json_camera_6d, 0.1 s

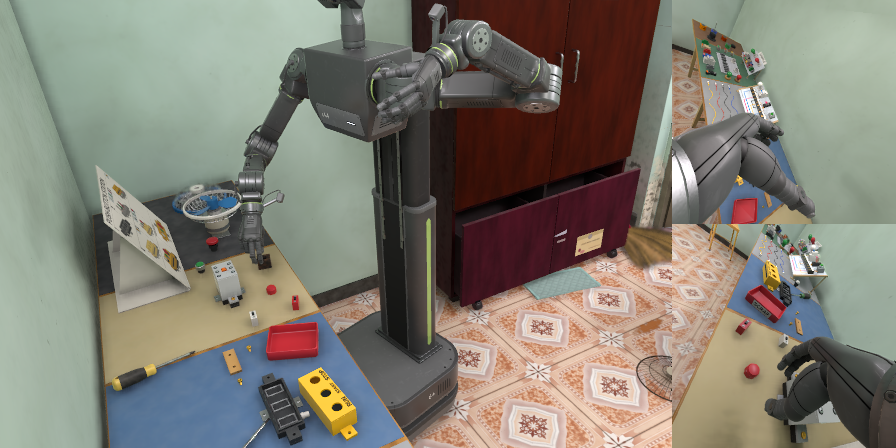R -212 86 1494, 10 86 50, -6 50 -86, 39, tips 12 14 104, 20 66 106, 5 65 106, -8 34 56, -18 33 50. L 80 -239 965, -95 24 20, -5 -76 65, 81, tips 13 10 103, 18 -89 104, 3 -89 105, -11 -90 102, -24 -88 86. Base. Camera 891, -9 -87 -49
{"right": {"position": [-0.212, 0.086, 1.494], "rotation": [0.994, -0.053, -0.099, -0.059, 0.504, -0.862], "gripper": 0.039, "thumb": [0.012, 0.014, 0.104], "index": [0.020, 0.066, 0.106], "middle": [0.005, 0.065, 0.106], "ring": [-0.008, 0.034, 0.056], "little": [-0.018, 0.033, 0.050]}, "left": {"position": [0.080, -0.239, 0.965], "rotation": [-0.306, -0.605, -0.735, -0.054, -0.760, 0.648], "gripper": 0.081, "thumb": [0.013, 0.010, 0.103], "index": [0.018, -0.089, 0.104], "middle": [0.003, -0.089, 0.105], "ring": [-0.011, -0.090, 0.102], "little": [-0.024, -0.088, 0.086]}, "base": [0.000, 0.000, 0.000]}

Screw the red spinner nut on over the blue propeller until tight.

{"right": {"position": [-0.189, 0.126, 1.478], "rotation": [0.990, -0.132, 0.046, 0.104, 0.480, -0.871], "gripper": 0.039, "thumb": [0.012, 0.014, 0.104], "index": [0.021, 0.065, 0.105], "middle": [0.005, 0.066, 0.106], "ring": [-0.008, 0.034, 0.056], "little": [-0.018, 0.033, 0.050]}, "left": {"position": [0.080, -0.239, 0.965], "rotation": [-0.306, -0.606, -0.734, -0.052, -0.759, 0.649], "gripper": 0.081, "thumb": [0.013, 0.010, 0.103], "index": [0.018, -0.089, 0.104], "middle": [0.003, -0.089, 0.105], "ring": [-0.011, -0.090, 0.102], "little": [-0.024, -0.088, 0.086]}, "base": [0.000, 0.000, 0.000]}
